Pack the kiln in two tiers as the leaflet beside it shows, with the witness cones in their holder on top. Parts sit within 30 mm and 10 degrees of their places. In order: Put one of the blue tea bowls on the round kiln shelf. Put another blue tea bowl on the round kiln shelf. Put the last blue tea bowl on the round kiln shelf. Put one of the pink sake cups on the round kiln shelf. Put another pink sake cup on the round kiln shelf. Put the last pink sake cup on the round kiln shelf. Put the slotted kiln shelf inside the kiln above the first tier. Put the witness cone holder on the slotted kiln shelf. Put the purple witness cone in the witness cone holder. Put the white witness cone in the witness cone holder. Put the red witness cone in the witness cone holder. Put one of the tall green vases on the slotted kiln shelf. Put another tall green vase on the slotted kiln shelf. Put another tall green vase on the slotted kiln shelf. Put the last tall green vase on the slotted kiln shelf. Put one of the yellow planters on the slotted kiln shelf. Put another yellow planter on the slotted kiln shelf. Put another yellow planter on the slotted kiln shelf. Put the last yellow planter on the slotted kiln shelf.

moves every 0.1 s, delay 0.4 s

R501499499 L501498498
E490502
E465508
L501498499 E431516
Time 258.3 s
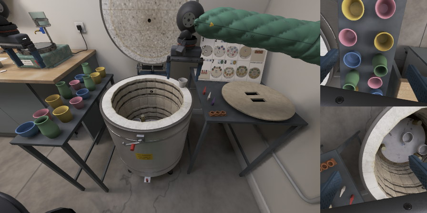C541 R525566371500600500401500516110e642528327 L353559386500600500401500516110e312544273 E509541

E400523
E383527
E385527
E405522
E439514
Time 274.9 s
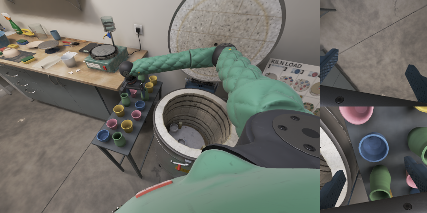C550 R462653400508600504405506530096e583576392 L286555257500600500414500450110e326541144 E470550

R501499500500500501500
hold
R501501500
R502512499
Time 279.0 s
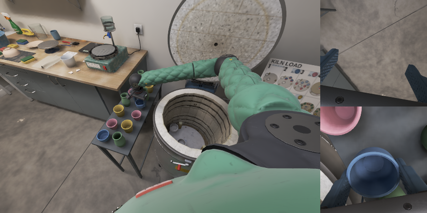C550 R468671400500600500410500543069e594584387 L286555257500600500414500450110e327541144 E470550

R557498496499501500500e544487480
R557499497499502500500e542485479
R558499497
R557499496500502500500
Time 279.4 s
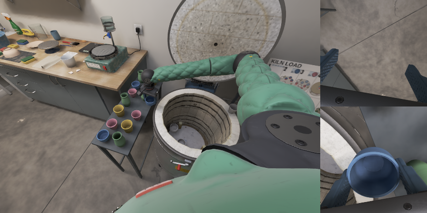C550 R489665399500600501410499545069e614578381 L285555258500600500414500450110e326540144 E470550

R557499496
R558499496500502500500
R556500497
R556502497500501500500
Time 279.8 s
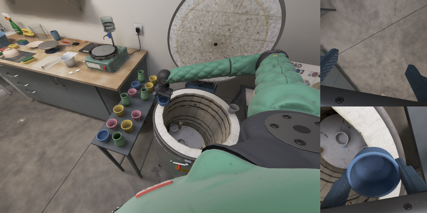C550 R513666398500600500411500546069e633572370 L285555258500600500414500450110e326541144 E470550

R556506498500502500500
R555511499
R554517501500502499500
R550524501500502499500
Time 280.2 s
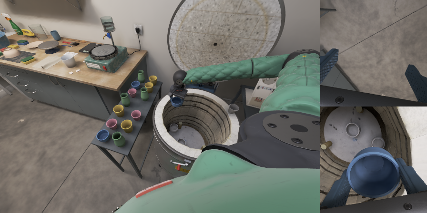C550 R536666397499600500412499548069e650565356 L285555258500600500414500450110e325540145 E470550

R546531503500502500500
R541536505500502500500
R535541506
R529546507500501500500
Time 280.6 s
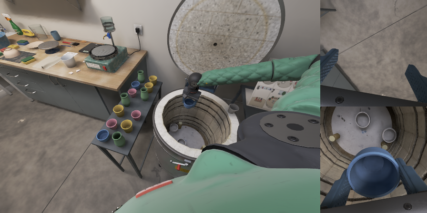C550 R558672397500600500414500551069e660559345 L285555258500600500414500450110e325540145 E470550

R523549508500502500500
R518549509e485516517
R516551510501502500500
R513551511
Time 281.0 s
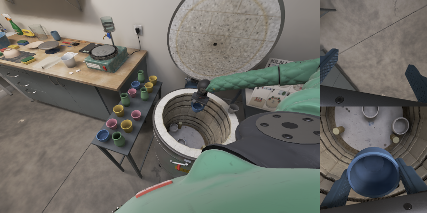C550 R574688400500600499415500553069e660561344 L285555258500600500414500450110e325540145 E470550

R513552508500501500500
R512552509500502500500
R512552509
R511552509501501500500
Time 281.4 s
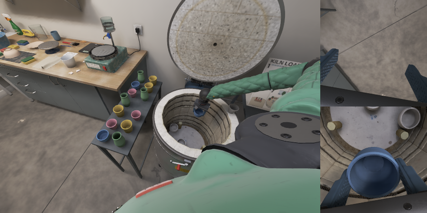C550 R581710404500600500416500555069e654569350 L285555258500600500414500450110e325540145 E470550

R510553508501501500500e473533515
R509553507e471535514
R507552505501501499500e470538511
R506554503e468542509
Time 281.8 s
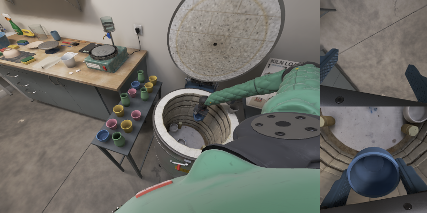C550 R586733408500600499417500556069e645581356 L285555258500600500414500450110e325540145 E470550

R504554502500501500500
R502554501500501500500
R501550501
R500547500
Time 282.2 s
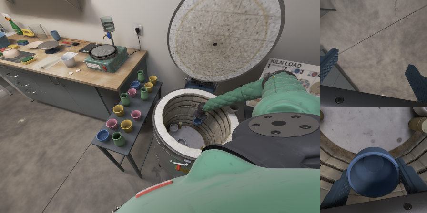C550 R590756410500600500418500558069e634597361 L285555258500600500414500450110e325540145 E470550

R500540499
R500532499
R500521500
R500509499
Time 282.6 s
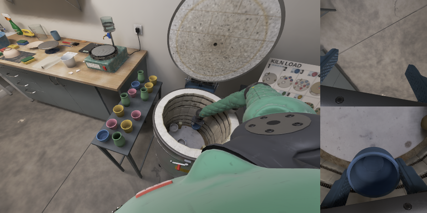C550 R591779411500600499419500558069e621615360 L285555258500600500414500450110e325540144 E470550

R500500500
hold
hold
hold
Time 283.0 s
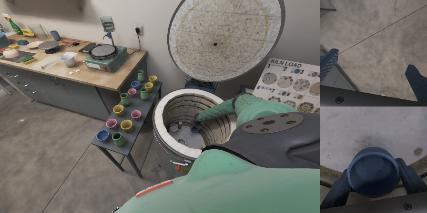C550 R591791411500600500419500558069e614624357 L285555258500600500414500450110e325540144 E470550

hold
R499499500
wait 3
R501508501
R501517501
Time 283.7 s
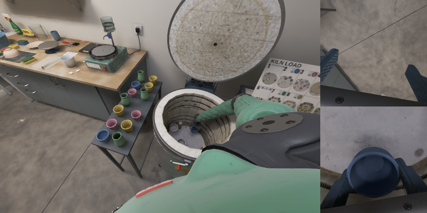C550 R590791411500600500419500558069e614624358 L285555258500600500414500450110e325540145 E470550

R501519500
R501514500
R501506500501500500500
R500501499
